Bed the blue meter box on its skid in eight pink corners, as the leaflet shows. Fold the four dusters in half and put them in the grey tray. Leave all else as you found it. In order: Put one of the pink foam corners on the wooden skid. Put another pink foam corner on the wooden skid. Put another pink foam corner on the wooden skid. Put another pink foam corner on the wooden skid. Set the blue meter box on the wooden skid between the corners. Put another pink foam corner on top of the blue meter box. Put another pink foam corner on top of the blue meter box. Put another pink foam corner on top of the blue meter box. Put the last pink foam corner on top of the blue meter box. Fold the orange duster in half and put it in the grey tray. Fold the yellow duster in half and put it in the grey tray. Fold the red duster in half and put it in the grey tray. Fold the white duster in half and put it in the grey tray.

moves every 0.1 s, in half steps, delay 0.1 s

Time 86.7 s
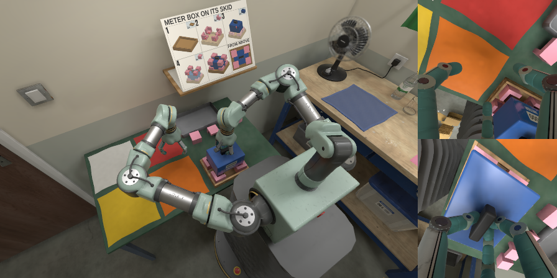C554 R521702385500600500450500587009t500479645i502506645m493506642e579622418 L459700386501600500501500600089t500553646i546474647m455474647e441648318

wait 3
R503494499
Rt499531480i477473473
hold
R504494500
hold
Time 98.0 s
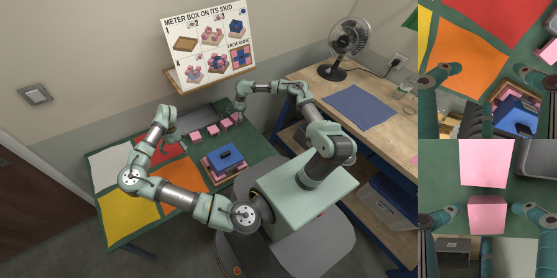C554 R545733471498600503488497599085t500449646i544525646m456525646e607655436 L459700386500600500501500600089t500553646i546474647m455474647e441648318

hold
hold
R504498497500500500500
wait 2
Rt500505500i495497500m504497500
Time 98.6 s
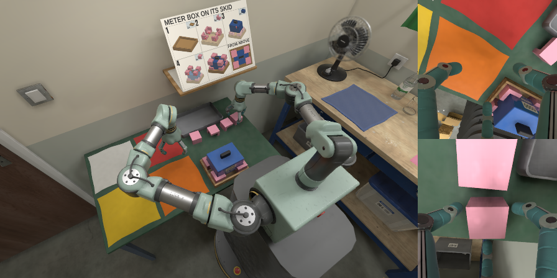C554 R545734471499600502488498599085t500449646i544525646m456525646e606656436 L459700386500600500501500600089t500553646i546474647m455474647e441648318

hold
Rt500505500m504497500
R501496498t500505500i496498500m504498500
Rt500505500i496498500m505498500
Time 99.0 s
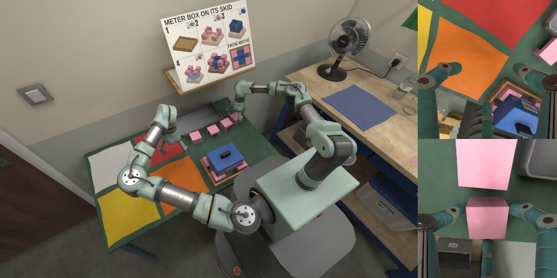C554 R545734471499600502488498599074t500455646i539522646m460522646e606656436 L459700386500600500501500600089t500553646i546474647m455474647e441648318

Rt500505500i496498500
Rt500505500i496498500m504498500
Rt500499500i501500500m504497500
Rm504497500
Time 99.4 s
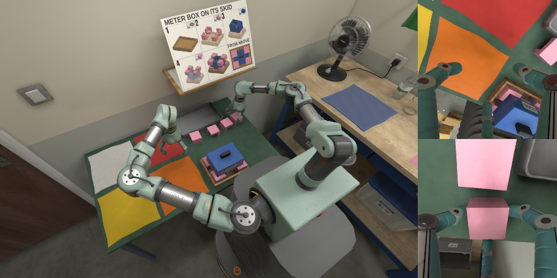C554 R545734471499600502488498599067t500459647i536522646m465520647e606656436 L459700386500600500501500600089t500553646i546474647m455474647e441648318

Rm504498500
Rm504498500
Rm504498500
Rm504498500
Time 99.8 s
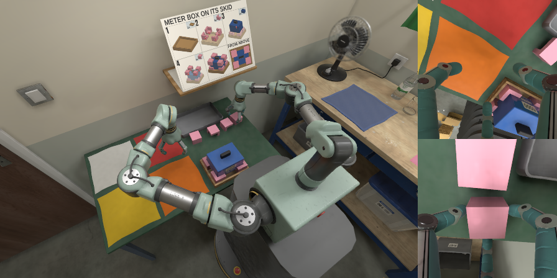C554 R545734471499600502488498599065t500457647i538522646m469518647e606656436 L459700386500600500501500600089t500553646i546474647m455474647e441648318

Rm504498500
Rm504498500
Rm504497500
Rm504497500
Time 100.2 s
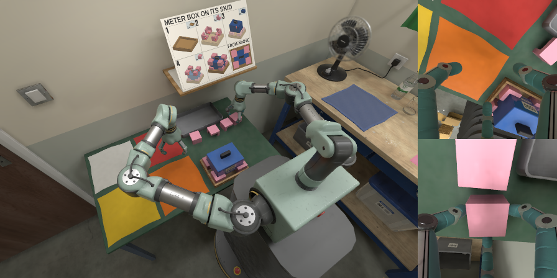C554 R545734471499600502488498599062t500457647i538522646m474515647e606656436 L459700386500600500501500600089t500553646i546474647m455474647e441648318

Rm504497500
Rm505498500
Rm505498500
Rm505498500
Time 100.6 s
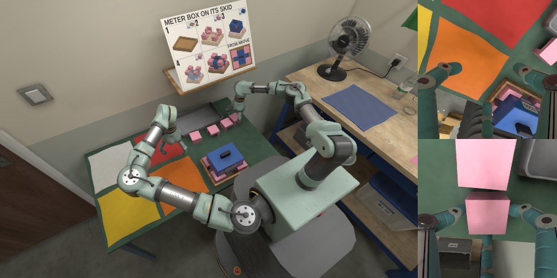C554 R545734471499600502488498599059t500457647i538522646m479513647e606656436 L459700386500600500501500600089t500553646i546474647m455474647e441648318

Rm505497500
Rm505497500
Rm505497500
Rm505497500
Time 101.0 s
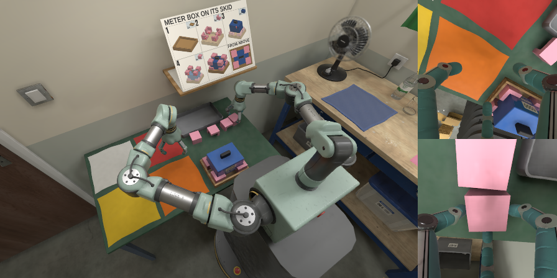C554 R545734471499600502488498599055t500457647i538522646m484510647e606656436 L459700386500600500501500600089t500553646i546474647m455474647e441648318

Rm505497500
Rm505497499
Rm505497499
Rm505497499
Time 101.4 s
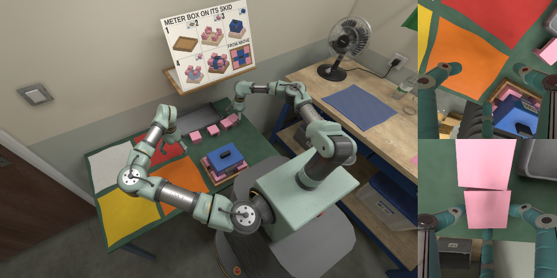C554 R545734471499600502488498599050t500457647i538522646m489507647e606656436 L459700386500600500501500600089t500553646i546474647m455474647e441648318

Rm504497500
Rm504497500
Rm504497500
Rt500502500i498499500m502499499
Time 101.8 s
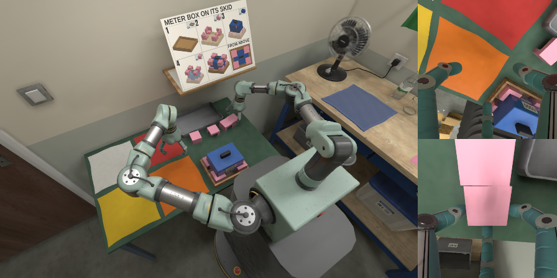C554 R545734471499600502488498599047t500457647i538522646m494503647e606656436 L459700386500600500501500600089t500553646i546474647m455474647e441648318

Rt500506499i493496499m505497496
hold
hold
Rm504498498
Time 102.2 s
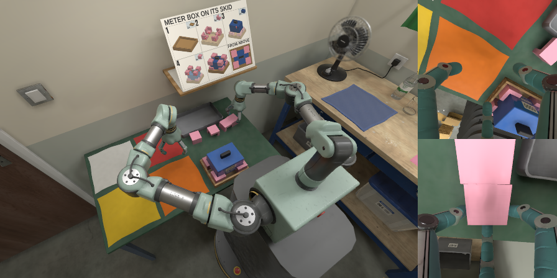C554 R545734471499600502488498599042t500459646i536521646m495502645e606656436 L459700386500600500501500600089t500553646i546474647m455474647e441648318

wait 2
R506488496504500502500
R512478493507500504500
R518466486511496505500
R520460477511492505500m500500501
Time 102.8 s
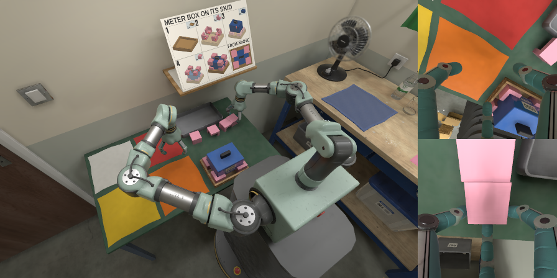C554 R546732470498600505488495599039t500460646i534521646m498501644e610654436 L459700386501600500501500600089t500553646i546474647m455474647e441648318

R522456464507484504500t500505500i496496500
R524456451504476500500
R523458444503468499500i496496499m502499499
R520460441502466496500
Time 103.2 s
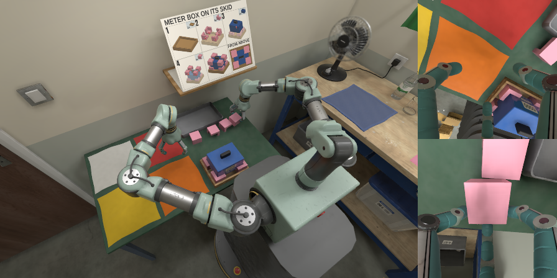C554 R550724464495599509477490597039t500461647i534521647m497502645e619648437 L459700386500600500501500600089t500553646i546474647m455474647e441648318

R520462441501466498500
R519464443502468496500
R517470448499466497500
R512476452499466497500
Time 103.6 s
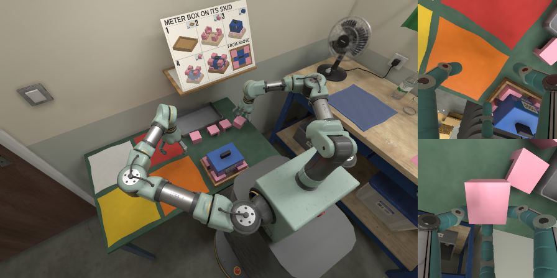C554 R553718454495599509457489590038t500461647i533520646m497502645e625643436 L459700386500600500501500600089t500553646i546474647m455474647e441648318

R509484455497466496500
R508486457499468497500
R507488459497468496500
R507488459496466498500
